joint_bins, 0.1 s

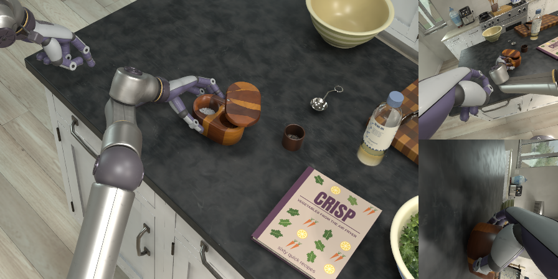R joints -25 60 71 -90 63 47, 718 -122 40, 11 -77 -63, 99 15 -1, 86, tips 18 3 137, 28 106 138, 6 105 138, -17 104 134. L joints -36 12 81 -21 67 33, 460 101 277, -15 -20 -97, -98 12 13, 0, tips 36 -86 104, 29 -124 133, 6 -28 83, -11 -24 77. Camera -230 -565 1240, 57 26 -78, 49 -87 7

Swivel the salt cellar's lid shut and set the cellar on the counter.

127 127 126 130 129 125 172 128 128 128 128 128 128 128 128 128 128 128 128 128 128 128 128 128 128 0 128 128 128 128 128 128 128 128 128 128 128 128
